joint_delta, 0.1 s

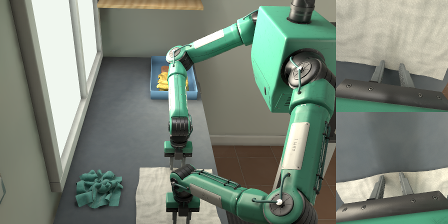R joints 62 11 -105 93 -120 73 0, 436 48 798, 0 0 -100, -100 0 0, 35. L joints 40 60 -78 109 56 -69 -37, 436 326 799, -1 0 -100, -100 0 1, 34. Torso joints 756. Base. Camera 542 1113 1782, -5 -83 -55, -100 3 3

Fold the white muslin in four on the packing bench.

R498499499496499498499500 L497499499498497503500500 B500500500
